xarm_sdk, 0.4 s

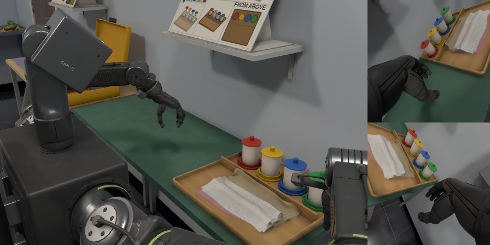R 493 -299 162, 0 0 -100, 86 50 0, 39, tips 13 13 104, 18 65 105, 3 65 105, -10 66 102, -23 67 92. L 489 288 161, 0 -1 -100, -87 49 -1, 39, tips 13 -13 104, 17 -65 105, 3 -65 105, -10 -66 102, -23 -67 92. Base. Camera -92 -607 645, 53 74 -41, 81 -58 0
right.set_servo_cartesian([493.5, -299.3, 162.0, 179.8, 0.0, 120.1])
right.set_gripper_position(415)
right.move_thumb(12.6, 13.5, 104.2)
right.move_index(17.8, 65.4, 105.3)
right.move_middle(3.4, 65.4, 105.0)
right.move_ring(-10.5, 66.2, 102.4)
right.move_little(-23.0, 67.1, 91.7)
left.set_servo_cartesian([489.2, 288.1, 161.2, -179.7, -0.5, -119.6])
left.set_gripper_position(416)
left.move_thumb(12.9, -13.2, 104.2)
left.move_index(17.3, -65.3, 105.1)
left.move_middle(3.1, -65.3, 105.2)
left.move_ring(-10.4, -65.7, 102.2)
left.move_little(-23.5, -67.1, 91.6)
base.move(0.0, 0.0, 0.0)

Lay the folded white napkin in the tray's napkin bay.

right.set_servo_cartesian([496.4, -291.2, 158.7, 179.9, 0.0, 119.2])
right.set_gripper_position(362)
right.move_thumb(12.6, 17.5, 104.2)
right.move_index(17.8, 63.4, 105.3)
right.move_middle(3.3, 64.4, 105.0)
right.move_ring(-10.4, 63.2, 102.4)
right.move_little(-23.0, 64.1, 91.7)
left.set_servo_cartesian([493.2, 279.1, 158.6, -180.0, 0.0, -118.6])
left.set_gripper_position(360)
left.move_thumb(12.9, -17.2, 104.1)
left.move_index(17.3, -63.3, 105.1)
left.move_middle(3.2, -64.3, 105.2)
left.move_ring(-10.4, -62.7, 102.2)
left.move_little(-23.5, -64.0, 91.6)
